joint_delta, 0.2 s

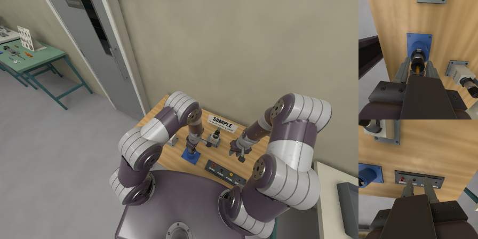R joints 14 21 32 114 0 13 -13, 355 -261 171, 0 0 -100, 0 -100 0, 30. L joints -33 31 34 97 1 18 95, 358 -8 135, -1 0 -100, 89 -46 -1, 44. Torso joints 863. Base. Camera 16 13 881, 59 12 -79, 19 -98 0

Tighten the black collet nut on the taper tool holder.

L497499499502488499766500 B500500500
